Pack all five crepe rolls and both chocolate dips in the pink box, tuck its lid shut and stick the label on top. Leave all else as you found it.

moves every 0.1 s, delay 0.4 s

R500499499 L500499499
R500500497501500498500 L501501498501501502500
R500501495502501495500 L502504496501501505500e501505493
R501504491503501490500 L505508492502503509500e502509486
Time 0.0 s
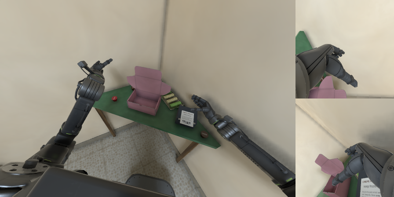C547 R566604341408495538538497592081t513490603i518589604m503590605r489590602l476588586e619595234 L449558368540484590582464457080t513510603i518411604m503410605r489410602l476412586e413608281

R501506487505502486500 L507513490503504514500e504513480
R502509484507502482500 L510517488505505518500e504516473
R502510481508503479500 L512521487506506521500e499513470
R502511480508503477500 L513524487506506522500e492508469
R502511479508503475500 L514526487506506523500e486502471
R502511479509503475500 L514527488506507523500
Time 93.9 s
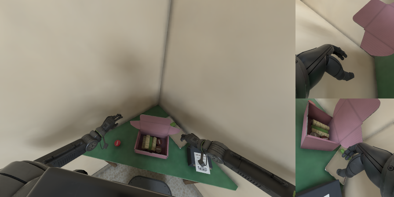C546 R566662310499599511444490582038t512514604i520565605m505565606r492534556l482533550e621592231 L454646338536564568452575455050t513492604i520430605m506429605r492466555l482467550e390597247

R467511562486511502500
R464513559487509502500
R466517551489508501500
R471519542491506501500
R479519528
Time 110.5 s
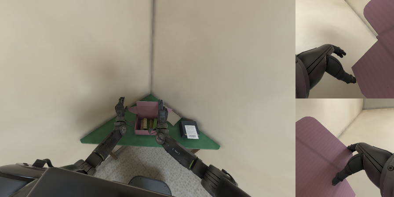C546 R523635354503523597501403523081t513490603i520600599m505593604r492534555l483533550e570622255 L459641373508523597520595476072t513503604i520419605m506418605r492466555l482467550e435625262

R501527497m501500500
R501521498m500501500
R501515498i500496501
R501510499i500498500
R501506500i499500500
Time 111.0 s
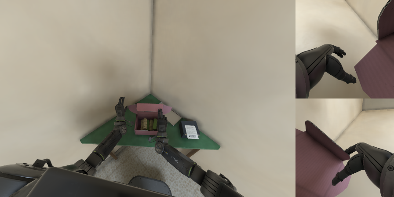C547 R523648348503524597501403523081t513490603i520582607m505589605r492534555l483533550e567623252 L459642373508523597520595476072t513503604i520419605m506418605r492466555l482467550e435625261

Ri500501500
Ri500503499
Ri500503499
Ri500503499
Rt500499500i500503499
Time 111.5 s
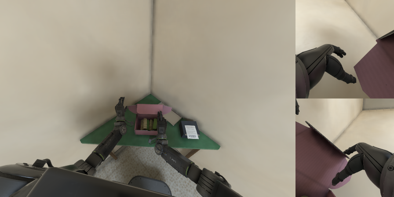C547 R523653348503524597501403524081t513490603i520583606m505590605r492534555l483533550e564623254 L459642373508523597520595476072t513503604i520419605m506418605r492466555l482467550e435625261

R501497499t500506502m500495500
R502490498t500506501
R506483497m500495500
R512477495t500501500i500499500m500499500
R522478496t500503501i500497501m500498500r500501498l500500499
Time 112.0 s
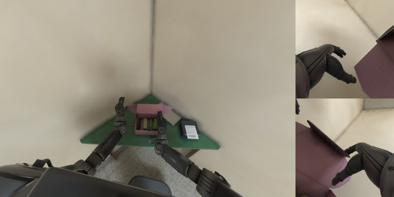C547 R523652348503524597501403524081t513491604i520587605m505589605r492534555l483533550e565623254 L459642373508523597520595476072t513503604i520419605m506418605r492466555l482467550e435625261

R533486499500500502500r500500497l500500498
R544494509500500505500t500506501i500497500m500497500
R551499524499500509500r500500498l500500498
R555497535499500512500r500500498l500500498
R556491540499500512500t500502500i500499500m500498500
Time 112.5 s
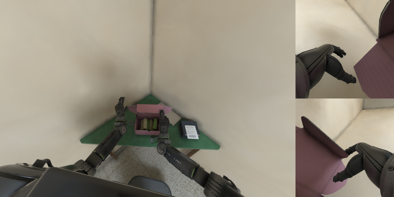C547 R529646347503525597501403525075t513498605i520584606m505585605r492534554l482533549e573623250 L459641373508523597520595476072t513503604i520419605m506418605r492466555l482467550e435625261

R552487541500501511500t500495499i500500499r500500504l500500503
R544487540501501509500t500498500i500499500m500498500r499500504
R529491534501501507500t500495499i500501500m500499500r500499502l500500502
R511495525r500500501l500500501
R499497515t500498499
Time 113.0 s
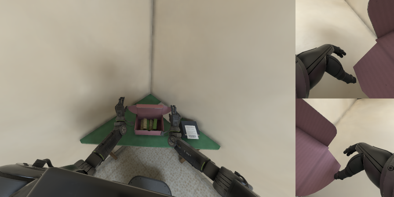C547 R549644359499526597515404526067t513502606i520581606m505582605r492534552l482533547e581618256 L459642373508523597519595476072t513503604i520419605m506418605r492466555l482467550e435625261

hold
R497499502
hold
hold
hold
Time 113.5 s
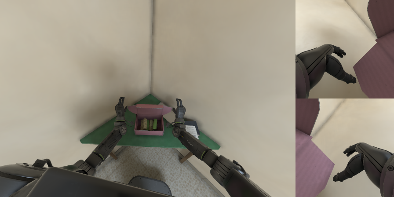C547 R555642370498525597521405525072t513497605i520582606m505581605r492533555l482533550e579615263 L459642372508523597520595476072t513503604i520419605m506418605r492466555l482467550e435625260

hold
Le506502498
Le513504495
Le518505493
hold
hold
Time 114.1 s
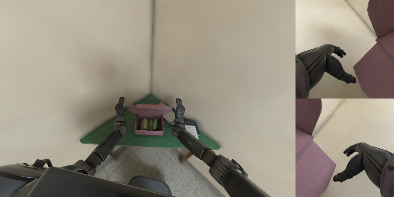C547 R555642370498525597521405525072t513497604i520582606m505581605r492534555l482533550e578615264 L459641373508523597519595476072t513503604i520419605m506418605r492466555l482467550e435625260

hold
hold
hold
R495499497502500500500 L505499498
R491499496503500500500 L510499497501500500500
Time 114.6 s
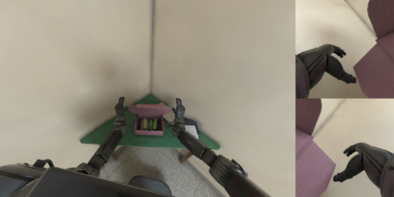C547 R555642370498525597521405525072t513497604i520582606m505581605r492534555l482533550e578615264 L459641373508523597519595476072t513503604i520419605m506418605r492466555l482467550e439626259

R489499495 L512499493
R490499495 L511500490
R493500494 L508500486
R495500493 L507499485
R496500493 L508499484
R497499494 L509499483t504501500
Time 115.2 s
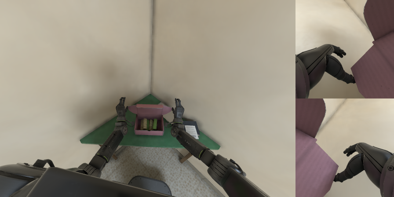C547 R552641369498523597521405523072t513497604i520582606m505581605r492534555l482533550e576616264 L461641372508523597520595476072t513503604i520419605m506418605r492466555l482467550e441627257

R500499498t504499500 L510500478t507501500
R503499502 L512500473t509502500
R504499504t507498500 L521500471t511502501
R503499504t508497500 L532500472t512503501
R502499503t509497500 L542500478t512503500
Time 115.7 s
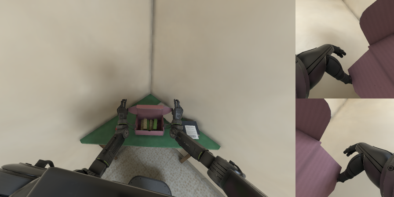C547 R551642367498523597520405522071t508498604i520582606m505581605r492534555l482533550e577617263 L464641366508523597519595476070t506502604i520419605m506418605r492466555l482467550e442628252

Rt509497500 L544499486t511503500
R501500501t509498500 L524499502
Rt507498500 L500499517
R500499500 L487499530t502500500
L486499534t501499500
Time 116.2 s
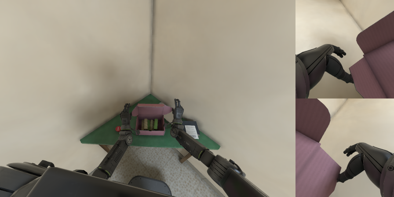C546 R552641369498522597520405522072t511498604i520582606m505581605r492534555l482533550e577616264 L474642356508523597519595476072t514503605i520419605m506418605r492466555l482467550e448628244

Rt503498500 L492499526t499499500
R500499499t502498500 L496499515t498499500
Rt501499500 Lt497499500
Rt500499500 Lt497499499
Lt497499499
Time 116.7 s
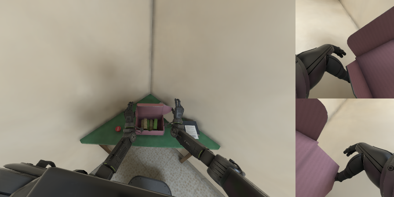C547 R553642369498523597520405522073t516497604i520582606m505581605r492534555l482533550e577616264 L475642364508522597519595477073t518504605i520419605m506418605r492466555l482467550e449628253

Rt499500500 Lt497499499
Rt499500500 Lt498500500
R500499500t498501500 L501499500
R500499504496500501500 L508499505496500500500t499501500
R500500507493500501500 L515499511493500500500
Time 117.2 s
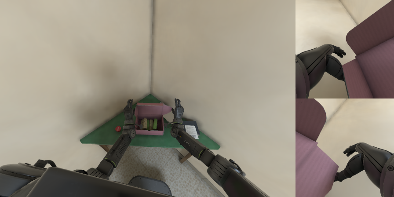C547 R553642369498522597521405522074t515496605i520582606m505581605r492534555l482533550e577616264 L475641367509522597519595476071t514502604i520419605m506418605r492466555l482467550e449628254

R498499503493500501500 L516499510493500500500
R495499496 L513499506t500500501
R493499489498501500500 L508499502
R492498486t501500500 L505499500
R491498485 L503499500
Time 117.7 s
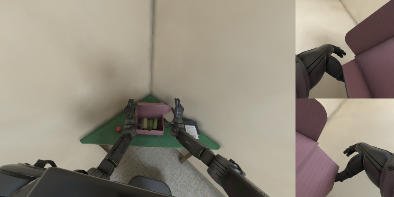C547 R553642371498527596521406526072t512497605i520582606m505581605r492534555l482533550e577616264 L477642369509527596519594472072t512503604i520419605m506418605r492466555l482467550e452628255

R490498484 L502499499t502500500
R489498479t505499500 L501499499t503500500
R487498474500499500500t506499500 L499499499t505500500
R479497473499497500500t508498500 L498499499
R470497476498495499500t509498500 L497499499t507499500
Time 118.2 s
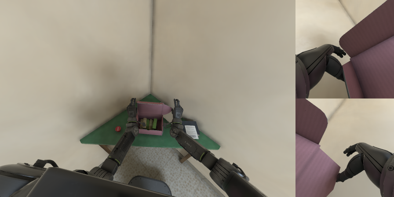C547 R550642367499529596521407529071t509498605i520582606m505581605r492534555l482533550e579617260 L480642370509529595519593470072t509503605i520419605m506418605r492466555l482467550e454628256

R463497483497493499500t510498500 Lt508499501
R461497490496492498500t510499500 L498499499500501500500t509499501
R465497498496492498500 L500498500497505501500t510500501
R472498503495491498500 L500497502495510503500
R487497504494488497500 L495496502493513504500t507500500
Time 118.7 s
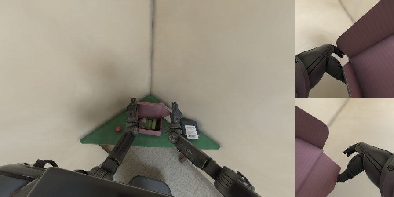C547 R543641358496531595519407531072t509497604i520582606m505581605r492534555l482533550e581620253 L479642370508529595519593470072t508503604i520419605m506418605r492466555l482467550e453628256

R500496502492484496500t502501500 L489496499492515505500
R510496501490482495500t502502500 L486495490492516505500
R512495502490481495500t501502500 L488495480491516505500t502499500
R509496502490482495500t500502501 L496495472491516505500t499500500
R503496503490483496500t499502501 L505495470491516505500t498500500
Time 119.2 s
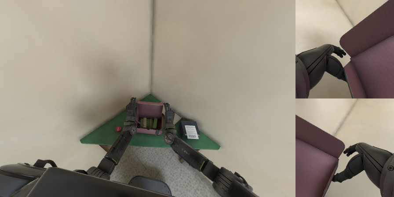C547 R532641357486538591511409540074t516495604i520582606m505581605r492534555l482533550e582619254 L479641371517535592512592463072t515503605i520419605m506418605r492466555l482467550e446628255

R496497502490483496500t499502501 L512496477492516505500t497500500
R491498502491485496500t499502500 L517496487492516505500t498501499
R489498502494489497500t499502500 L518497495492516505500t499501499
R488498501 L516497500492515505500t500501499
R491498500 L510498500494511504500
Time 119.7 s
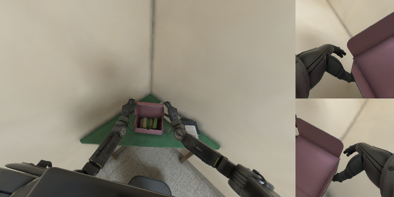C547 R534640359467552579494415552073t515496604i520582606m505581605r492534555l482533550e594611257 L477640363533547582496587451071t516502605i520419605m506418605r492466555l482467550e431625249

R494498500t501502501
Lt501501501
R499499499
R500499499500500500500 L501499499t502500501
hold
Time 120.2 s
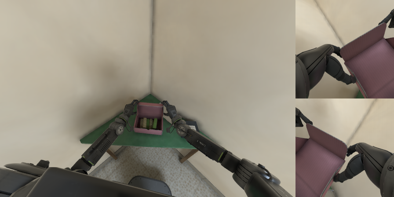C547 R530640359460558571484419557073t512497604i520582606m505581605r492534555l482533550e595609259 L483640361544557569481581445071t512503604i520419605m506418605r492466555l482467550e423622254

Rt502503500
hold
hold
R499506495505504500500 L499505501505504499500t503500500
R498512489510507499500 L497512501510507499500
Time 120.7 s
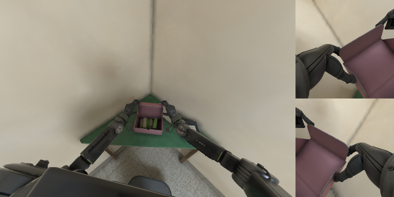C547 R530640359460558571484419557072t512497605i520582606m505581605r492534555l482533550e595609259 L484640361545558568480581444072t512503605i520419605m506418605r492466555l482467550e422622255

R497516481514507499500t502501500 L494516494514507499500
R496516474517504498500 L493516483517505498500
R495515469519502498500t502499500 L494515473518502498500
R495517465519500498500t502498500i500501499 L496517467519501498500t500500499
R495519463515500499500 L497519463515501498500
